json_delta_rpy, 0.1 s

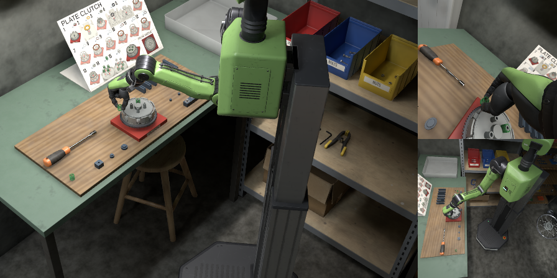R 484 -266 976, 1 2 -100, 91 -42 0, 4, tips 15 32 124, 16 59 126, 6 44 65, -11 42 57. Base. Camera 104 1288 2317, 3 -73 -69, -100 -7 4

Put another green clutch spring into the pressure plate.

{"arm": {"position": {"x": -8.9, "y": -7.9, "z": 4.7}, "rotation": {"roll": -0.3, "pitch": 0.0, "yaw": -2.0}, "grip": 0.00}}
